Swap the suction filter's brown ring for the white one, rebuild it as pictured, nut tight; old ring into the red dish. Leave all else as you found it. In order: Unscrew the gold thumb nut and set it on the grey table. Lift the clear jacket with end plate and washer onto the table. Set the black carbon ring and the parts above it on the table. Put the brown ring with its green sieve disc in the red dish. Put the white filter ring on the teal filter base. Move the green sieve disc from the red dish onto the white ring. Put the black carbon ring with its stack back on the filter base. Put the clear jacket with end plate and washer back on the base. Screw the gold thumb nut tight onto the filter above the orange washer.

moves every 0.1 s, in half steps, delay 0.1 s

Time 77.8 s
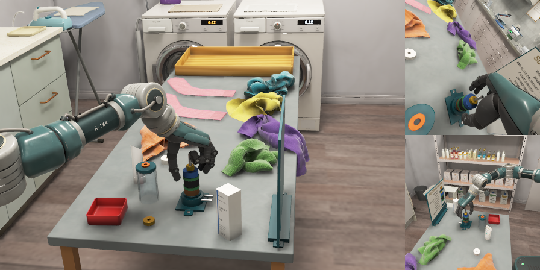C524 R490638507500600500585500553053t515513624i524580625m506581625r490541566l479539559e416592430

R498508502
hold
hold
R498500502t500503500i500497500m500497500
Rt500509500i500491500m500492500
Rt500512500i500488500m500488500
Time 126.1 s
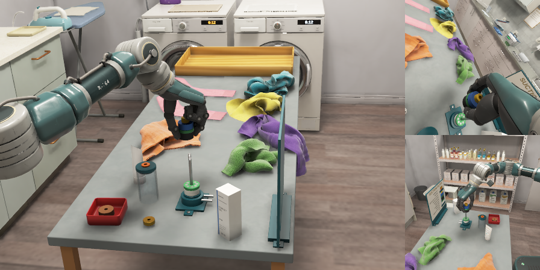C524 R489617516500600500584500554025t515526624i524566625m507567625r490542556l478541551e420583436

R518502442
R513504456e486500484
R507506474
R502508488
hold
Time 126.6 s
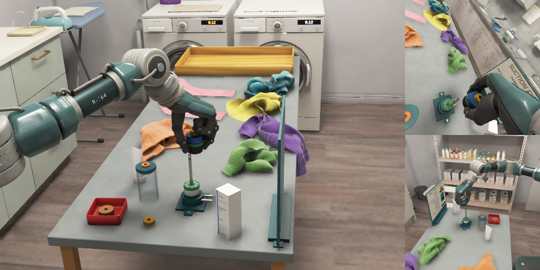C524 R494618501500600500584500554025t515526624i524566625m507567625r490542556l478541551e416584430

R500502500
hold
hold
R494500510
R488502516
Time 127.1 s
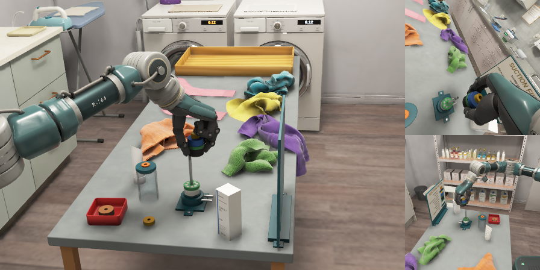C524 R494619501500600500584500554025t515526624i524566625m507567625r490542556l478541551e415584430

R483504526
R481506527
R485510524
R490512516
R494510508
